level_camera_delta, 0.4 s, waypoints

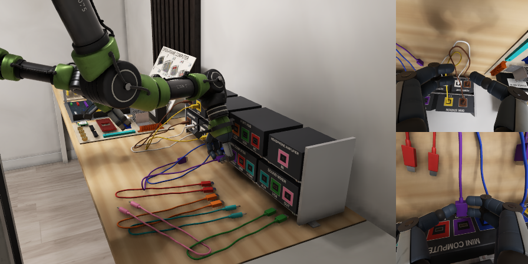R 66 475 999, 2 98 17, -45 -15 88, 14, tips 0 -17 128, 12 15 130, -12 14 131. L -252 424 1178, 52 82 24, -42 0 91, 25, tips 0 21 129, 12 -21 131, -12 -20 130. Base. Camera 1305, 0 36 93, 100 0 0

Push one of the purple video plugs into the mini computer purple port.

R501499502500500501486t500508496i500492496m500492496 L500500500500500500499t500500500i500500500m500500500 B500500500
